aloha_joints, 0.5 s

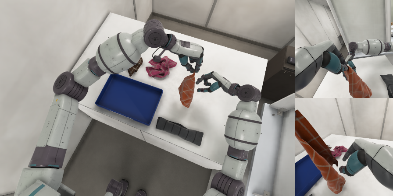R joints 85 29 -30 68 92 -77 5, 880 -137 981, -35 64 -68, 87 49 0, 12, tips 21 35 153, 23 81 155, 8 54 93. L joints 113 27 -60 79 102 -61 -13, 838 -74 1185, -3 -39 -92, -44 83 -34, 0, tips 21 -48 154, 25 -65 155, 9 -56 79. Torso joints 406. Base. Camera 404 -83 1847, 30 20 -93, 45 -89 -4
[1.964, 0.463, -1.054, 1.386, 1.780, -1.072, -0.220, 0.00, 0.021, -0.048, 0.154, 0.025, -0.065, 0.155, 0.009, -0.056, 0.079, 1.481, 0.503, -0.525, 1.187, 1.601, -1.350, 0.087, 0.10, 0.021, 0.035, 0.153, 0.023, 0.081, 0.155, 0.008, 0.054, 0.093, 0.406, 0.000, 0.000, 0.000]

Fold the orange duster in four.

[1.964, 0.463, -1.054, 1.386, 1.780, -1.072, -0.220, 0.00, 0.022, -0.057, 0.151, 0.027, -0.053, 0.151, 0.009, -0.056, 0.079, 1.490, 0.460, -0.536, 1.150, 1.595, -1.344, 0.075, 0.11, 0.022, 0.035, 0.153, 0.023, 0.081, 0.155, 0.008, 0.054, 0.093, 0.406, 0.000, 0.000, 0.000]
